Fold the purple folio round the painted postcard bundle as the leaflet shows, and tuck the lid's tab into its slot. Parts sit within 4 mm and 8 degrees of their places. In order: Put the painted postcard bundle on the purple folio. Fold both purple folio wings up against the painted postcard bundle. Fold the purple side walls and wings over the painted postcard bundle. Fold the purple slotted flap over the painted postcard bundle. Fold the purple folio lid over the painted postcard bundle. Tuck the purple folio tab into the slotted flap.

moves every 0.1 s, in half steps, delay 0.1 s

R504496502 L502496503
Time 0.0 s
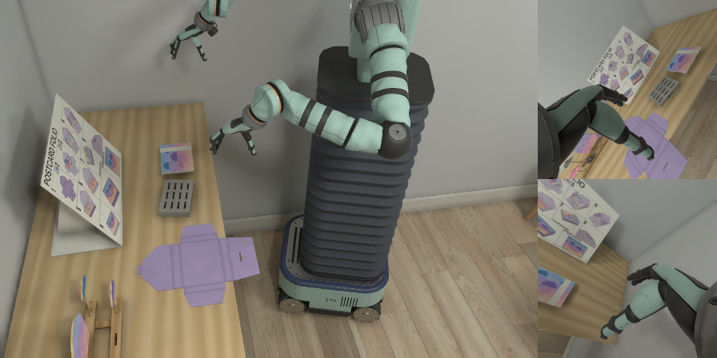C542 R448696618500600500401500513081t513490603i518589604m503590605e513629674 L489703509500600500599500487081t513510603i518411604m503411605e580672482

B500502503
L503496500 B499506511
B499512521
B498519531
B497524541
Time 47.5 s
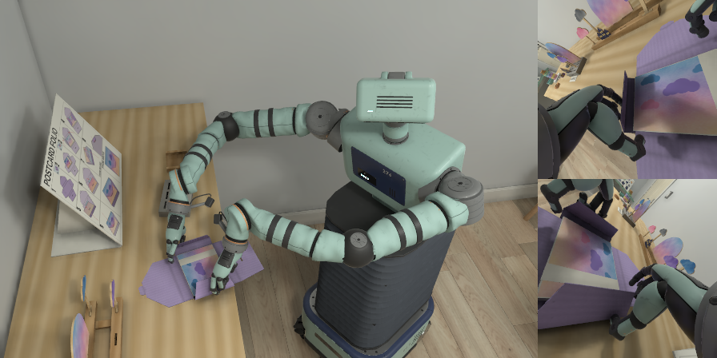C542 R449772479497599487476487404039t512504596i513575597m505537562e480733576 L483771457507599512546486588038t512496596i513427598m505464563e563727450

R509492489 L501492512
R509494489 L501494512i501502500
R509496489 L498496511i501501500
R509498489 L498498511
R506500491 L500500510i501500500
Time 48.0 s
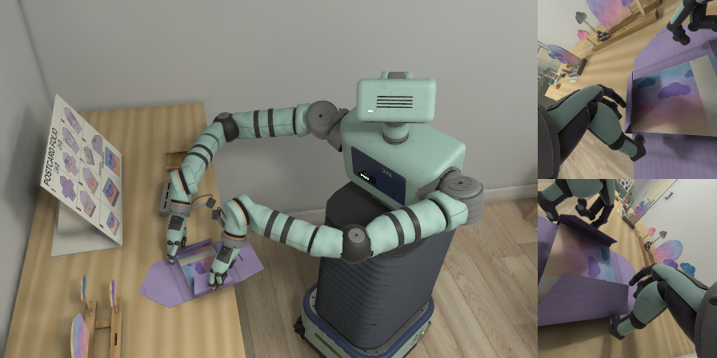C542 R450770477497599487476487404038t513505596i513575597m505537562e480733575 L482770459507599512546486588037t512496596i513428597m505464563e562726452

R505500494t502500500 L500502507
R505502496t501500500 L502502506i500499500
R505502496t500499500 L504500505i500499500
R503500500498502501500t500499501 L501500504501504502500i500499500
R500498507498506501500 L497500502501506502500i500499500
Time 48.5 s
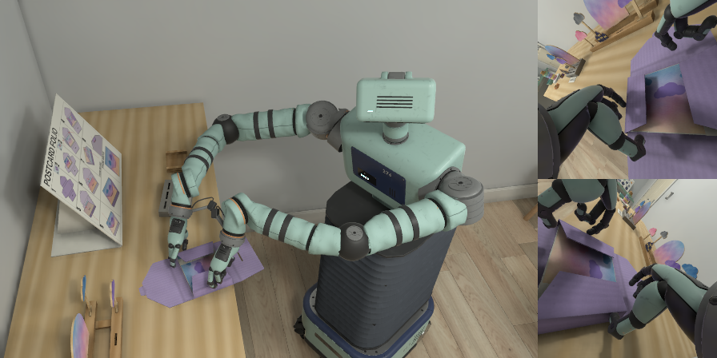C542 R451771475497599487476486404039t514504596i513575597m505537562e480733574 L481771461507599512547486587038t512496596i513426597m505464563e562726453

R498498514500512500500 L492498503500510500500
R497498520500516500500t500501500 L489498505500516500500
R496498522500516500500 L488496507500518500500
R496496522500516500500 L488496507498518501500
R499496518500514500500 L489498505501516502500
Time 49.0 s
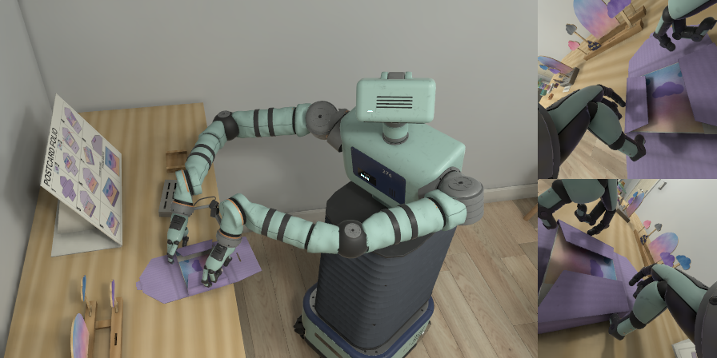C542 R450772479495599487465486407039t513504597i513575597m505537562e480732578 L478771462508599511556486582039t513496596i512425597m505464563e561726455

R499496513500512500500 L492498503501512502500
R500496510500508500500 L497498502
R502496506500504500500t501500500 L501496502500504500500
R500494507500502500500 L505494496i501501501
R500490510 L506490491
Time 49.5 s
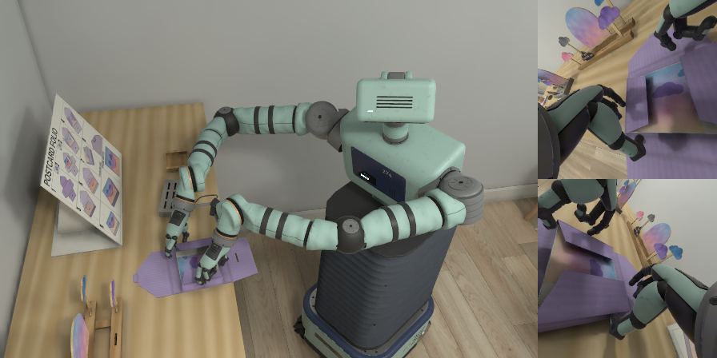C542 R449772483494599487457486411039t513504597i513575597m505537562e481731581 L475771463509599510564486576039t513496596i513425597m505464563e560725458

L507492492
hold
hold
hold
hold
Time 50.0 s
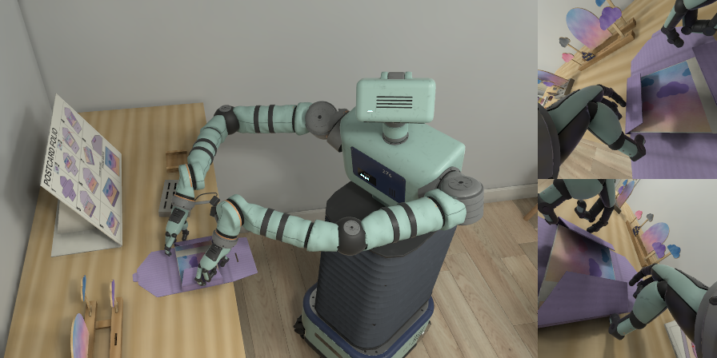C542 R448771484494599487456486411039t513504597i513575597m505537562e481730582 L475771461509599511564486576039t513496596i513425598m505464563e560725456

Li500500499
L507494500
Rt500499499
hold
L506498501
Li499501500
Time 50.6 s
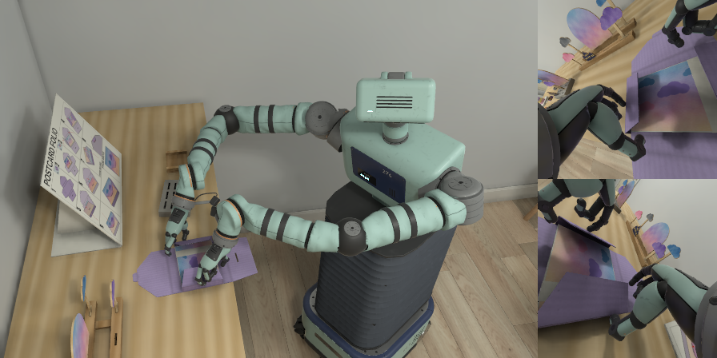C542 R448771484494599487456486411040t513503596i513575597m505537562e481730582 L476770461509599511564486576039t513496596i513425597m505464563e561725456

hold
Rt500501500
hold
R504494499500498500500t500499503i500502503 L506496501
R509490491498484501500t500495507i500508508 L506492501500498500500
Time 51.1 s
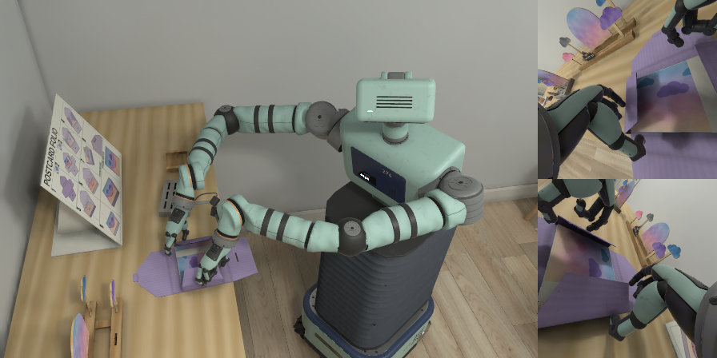C542 R448771484494599487457486411040t512503596i513575598m505537562e481730582 L476770461509599510564486576039t513496596i512425597m505464563e561725456

R510486483497470502500t500490507i500510507 L504490502500496500500i501501501
R511486482492464503500t501492505i500508503 L502490506500500500500
R511484482491464501500t501497502i500505500 L501490509500504500500
R513486481491464501500t505501501 L504492512500506500500
R516486481491466501500 L504494512501508502500
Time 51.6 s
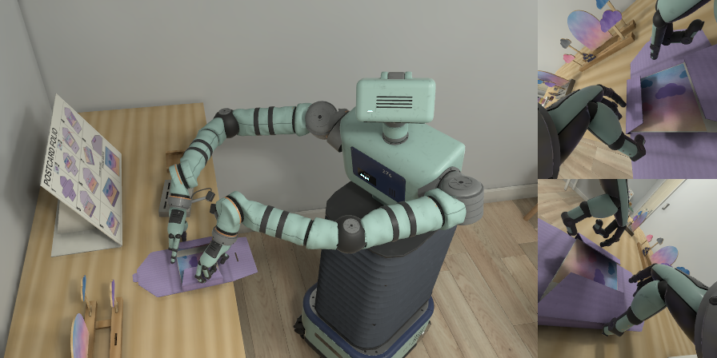C542 R451768479498598480488480403057t513493604i512588604m505537562e480733579 L475769463509599510565486575039t512496596i513425598m505464563e560724457

R514488482491468501500 L503496510501510502500
R511490485494472502500t501500500 L505498506500508500500
R512494486497474500500t499500499 L505500504500506500500i500500499
R511494487500478500500t498499499 L504500502500504500500
R509498489503482500500t499500500 Li500499499
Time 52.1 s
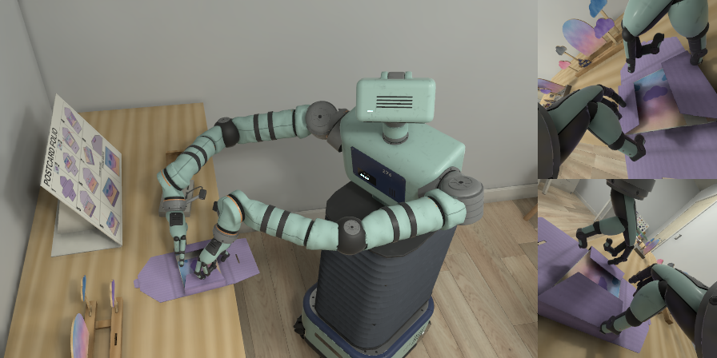C542 R454766475503597476512476404057t516493603i512587604m505537562e480736573 L475769465510599510569486571038t512496596i513426597m505464563e560725456

R509500491507486502500 L506498501i500499500
R506500495506492501500t501502501
R503498498503498500500
hold
R503496500t500502500
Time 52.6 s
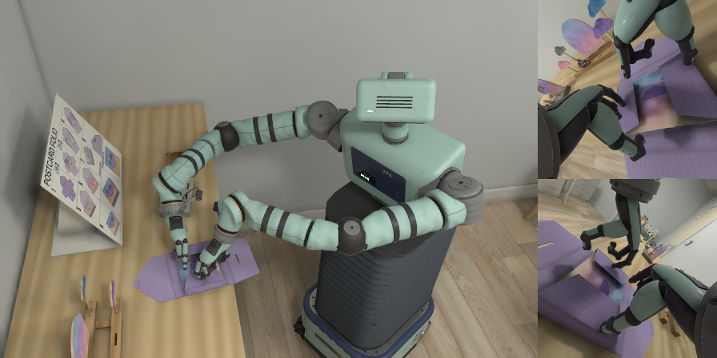C542 R455766473504598480520479404057t516493604i512587604m505537562e480736568 L475770465510599510570486570039t512496596i513425597m505464563e560725456

hold
hold
hold
Rt500501500
Li500500501
Rt500501500
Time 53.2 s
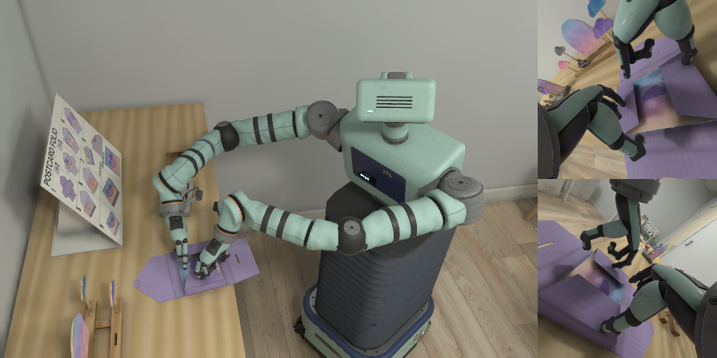C542 R455766473504598480520479404055t516494603i512587604m505537562e480736568 L475770465510599510570486570039t512496596i513425597m505464563e560725456

Rt500501500
Rt500500499
hold
hold
hold
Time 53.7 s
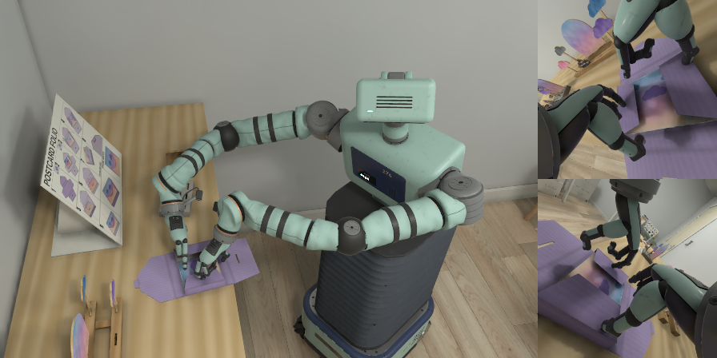C542 R455766473504598480520479404055t516494602i512587604m505537562e480736568 L475770465510599510570486570039t513496596i513425598m505464563e560725456

Li500500499
hold
hold
hold
Rt499500500
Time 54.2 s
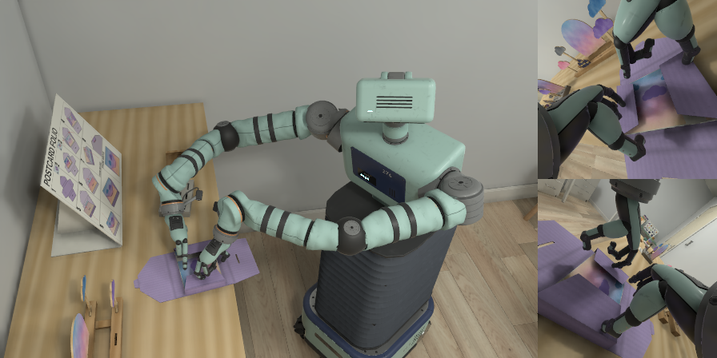C542 R455766473504598480520479404056t516494602i512587604m505537562e480736568 L475770465510599510570486570039t513496596i513425597m505464563e560725456

hold
hold
hold
hold
Li500500501
hold
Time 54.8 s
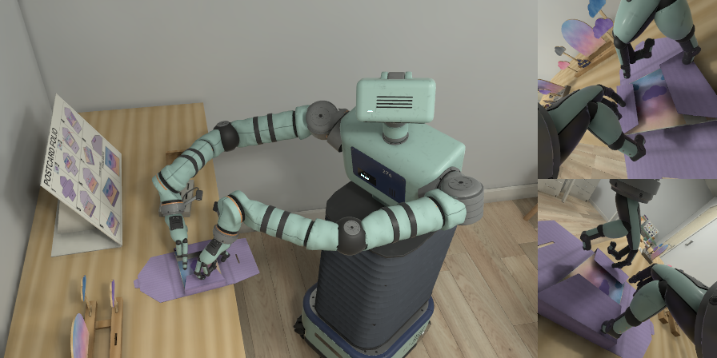C542 R455766473504598480520479404056t515494602i512587604m505537562e480736568 L475770465510599510570486570039t513496596i513425597m505464563e560725456

hold
Rt498501500
hold
hold
Rt499501501
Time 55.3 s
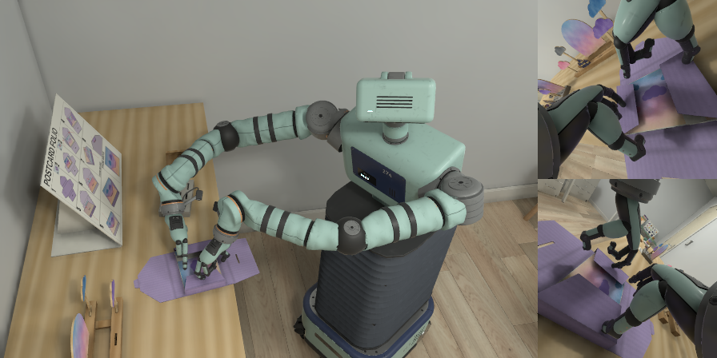C542 R455766474504598480520479404056t514494602i512587604m505537562e480736568 L475770465510599510570486570039t512496596i513425598m505464563e560725456

hold
Li500500499
hold
hold
hold
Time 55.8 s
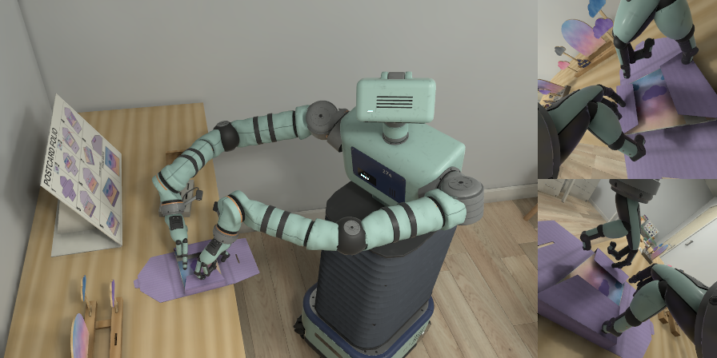C542 R455766473504598480520479404055t514494603i512587604m505537562e480736568 L475770465510599510570486570039t513496596i513426597m505464563e560725456

hold
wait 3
Li500499501
hold
hold
hold
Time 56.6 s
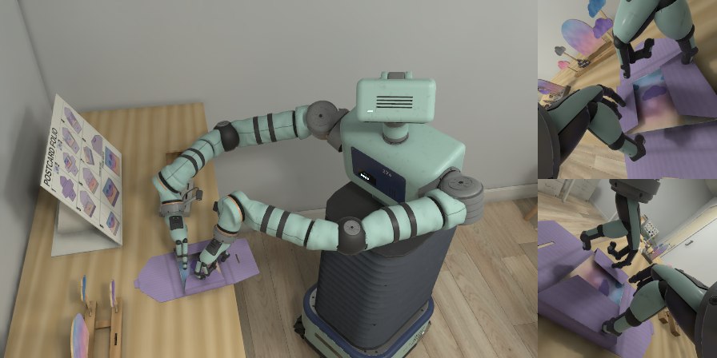C542 R455766474504598480520479404055t514494603i512587604m505537562e480736568 L475770465510599510570486570039t512496596i513425598m505464563e560725456

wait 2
Li500501500
hold
Rt499501500i502502500
Ri507511496
hold
Ri505511495
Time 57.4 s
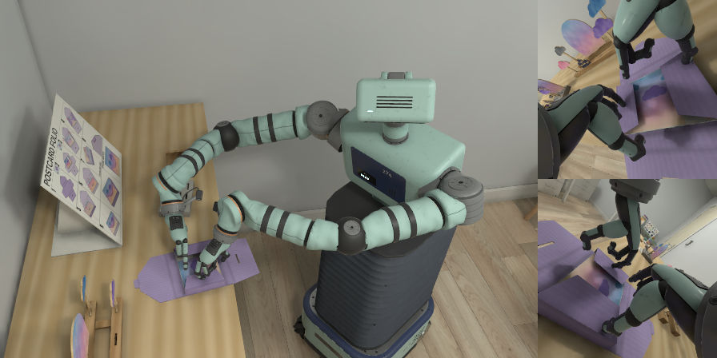C542 R455766473504598480520479404057t514495603i515591603m505537562e480736568 L475770465510599510570486570039t513496596i513425598m505464563e560725456

Ri502510494 Li500500499
Ri501510494
Ri501509494
Ri501507494
hold
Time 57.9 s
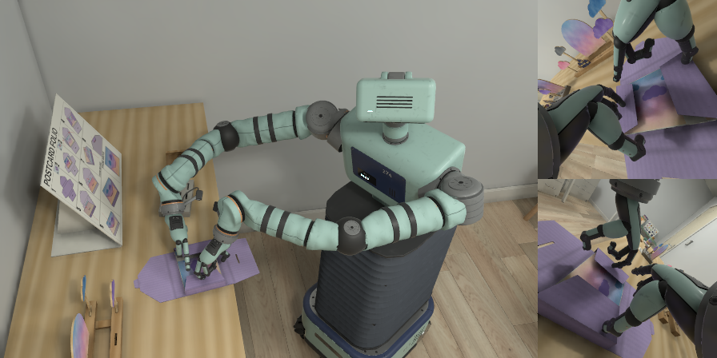C542 R455766473504598480520479404064t514495603i520606595m505537562e480736568 L475770465510599510570486570039t513496596i513426597m505464563e560725456

hold
R503502498511500502500 Li500500501
R504508495521500505500
R504510492525500507500
R502512493526500506500
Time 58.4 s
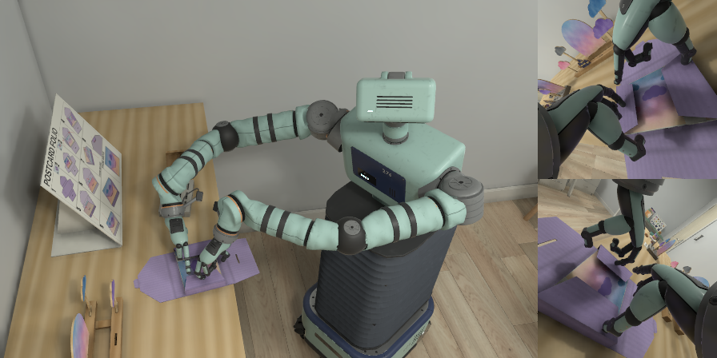C542 R455768473502600493521493402065t514495603i520608594m505537562e479733563 L475769465510599510570486570039t512496596i513425597m505464563e560725456

R502510496524500505500
R502510496516500505500 L506494501
R503508498510500503500 L517480503
R503506500506500501500 L528466504498502501500e513488463
Ri500507494 L548472512496510508500e526500437
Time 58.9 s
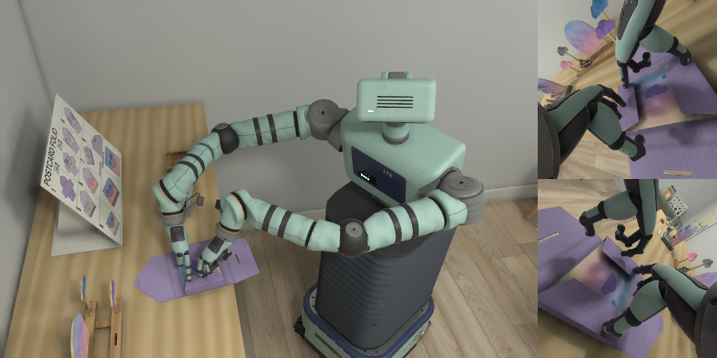C542 R455770473499600508520508402066t514494603i520608594m505537562e479730557 L478766465509599509570487570039t512496596i513425598m505464563e562724452

L569486519492518513500e540518419
Ri500507493 L584500523489522515500
Ri501507493 L590508526487524517500
Ri502506493 L592510527487526517500
Ri502506493 L590512528487526517500
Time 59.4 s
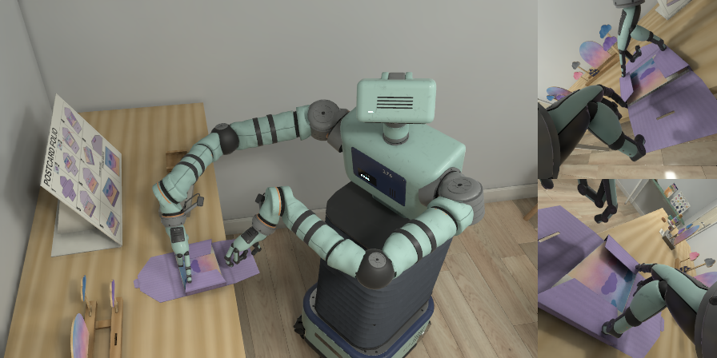C542 R455771472499600508520509402071t514493603i521616587m505537562e479730557 L497766471495600499583505556039t512496596i513425598m505464563e572728434

Ri501502498 L585518525487526519500
Ri500499500 L580528518487524519500
Ri500495504 L567544511486518522500
Ri498488510 L551558502489514525500
Ri498487510 L540562498490512524500e549548482
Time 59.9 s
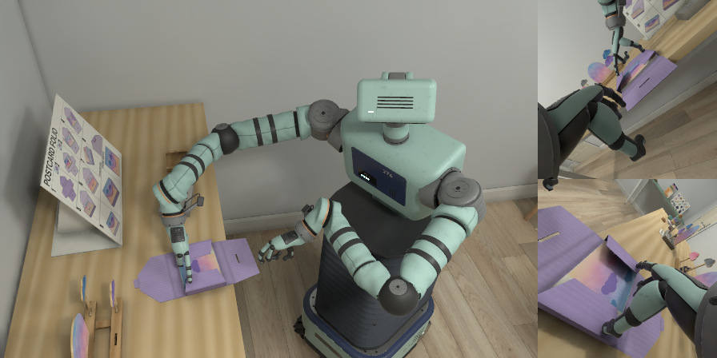C542 R455771472499600508520508402069t514493603i521613589m505537562e479730557 L518776475470595489588532534039t512496596i513426598m505464563e588741422

Ri498492507 L532556496491510521500e542536487
Ri499493506 L519534499495506514500e524520492
Ri499494505
Ri500500501
Ri501508494
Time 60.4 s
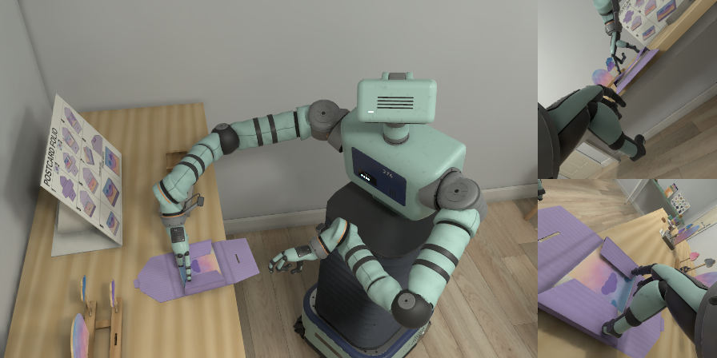C542 R455771472498600508520508402064t514493603i519603598m505537562e479730557 L522784474460590487586543529039t512496596i513426598m505464563e594747421

Ri502511492
Ri503511491
Ri502508492 L500498500
Ri502506493 L498498501
Ri500505495
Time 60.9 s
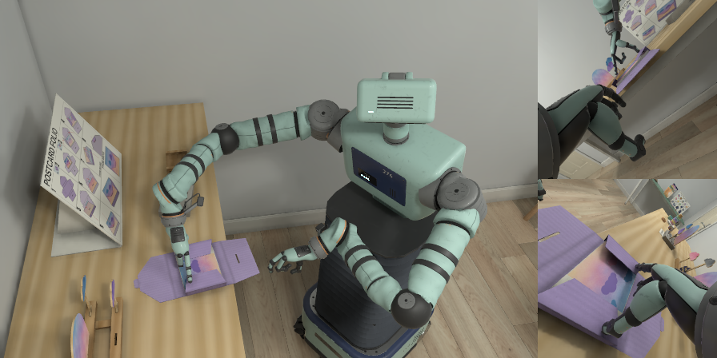C542 R455771472498600508520508402071t514493603i522616587m505537562e479730557 L521784474460591487586542529039t512496596i513426598m505464563e594747421

L500496500
Ri498501498
Ri497496504
Ri497491508
Ri498491508 Lt508496502i500495500m500500502
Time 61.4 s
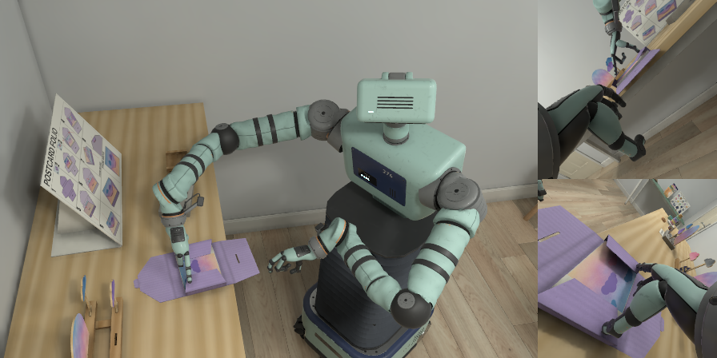C542 R455771472498600508520508402070t514493603i520615588m505537562e479730557 L521784474460591487586542529039t512496596i513426598m505464563e594746421

Ri499494505 Lt532480501i502483500m499495520
Ri502501499 Lt545459491i505465492m498463541
Ri503506494 Lt539443476i507466489m498419527
Ri505507494 Lt512438466i507477489m500415501
Ri504507494 Lt490452471i505489492m501443481
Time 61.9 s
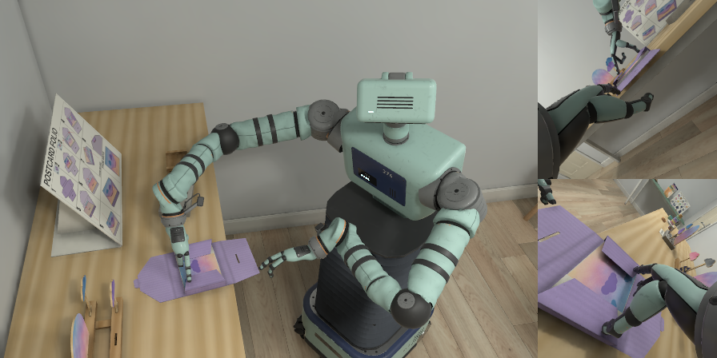C542 R455771472498600508520508402068t514493603i521610592m505537562e479730557 L521784474460591487586542529039t563450584i518389590m503408606e594746421

Ri503507493 Lt487474483i503493493m501487492
R501502502i500505494 Lt491493498i502499499m501499499
Ri497503497 Lt495504508i502505505m501530514
Ri495500500 Lt490511514i502515513m500573502
Ri494497502 Lt482515514i501518514m501583466
